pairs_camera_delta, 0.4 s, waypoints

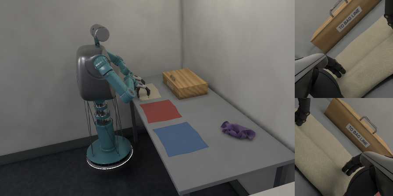R -37 -25 2192, 14 88 45, 95 -24 19, 75, tips 15 1 125, 21 91 125, 4 91 125. L -80 -105 2359, 14 88 45, -95 24 -19, 75, tips 15 -2 124, 21 -91 125, 4 -91 125. Base. Camera 963, -8 -89 -44

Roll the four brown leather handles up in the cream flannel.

R: position x=+7 y=-2 z=+1 rotation rx=-0.2 ry=-0.5 rz=+1.2 grip=-26 thumb thumb_x=+0 thumb_y=+12 thumb_z=+0 index index_x=+0 index_y=-7 index_z=+0 middle middle_x=+0 middle_y=-6 middle_z=+0 | L: position x=+6 y=-2 z=+1 rotation rx=-0.2 ry=-0.5 rz=+1.2 grip=-40 thumb thumb_x=+0 thumb_y=-19 thumb_z=+0 index index_x=+0 index_y=+18 index_z=+0 middle middle_x=+0 middle_y=+19 middle_z=+0 | base forward=+0 left=-1 turn_left=+0.1
